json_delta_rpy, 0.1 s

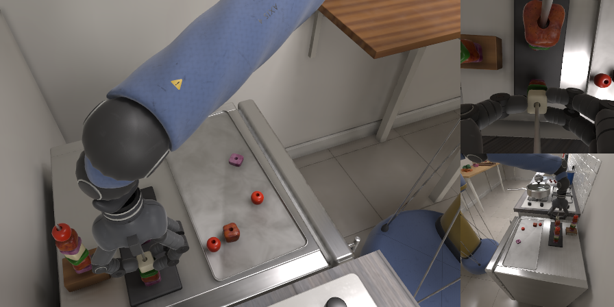R 1029 29 926, 0 0 -100, -100 -4 0, 22, tips 0 -24 158, 15 21 160, -15 21 160. Camera 971 361 1548, -20 -64 -74, -95 31 -1

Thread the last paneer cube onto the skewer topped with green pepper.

{"arm": {"position": {"x": -0.2, "y": 0.0, "z": -1.0}, "grip": 0.05}}
